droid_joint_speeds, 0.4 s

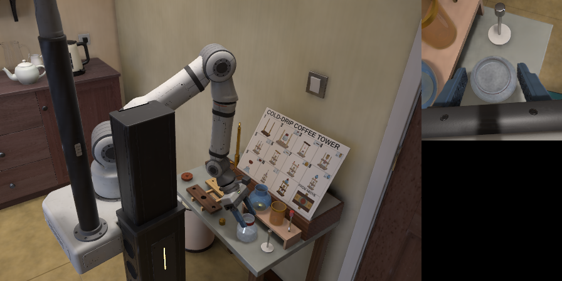R joints 113 50 133 -133 39 3, -206 -361 86, -57 -18 -80, -30 95 0, 66. Torso joints 537. Base. Camera -801 364 929, 65 -58 -49, -66 -76 3

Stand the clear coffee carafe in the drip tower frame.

[0.00, 0.00, 0.00, 0.00, 0.00, 0.00, 0.63, 0.000, 0.000, 0.000, 0.000]
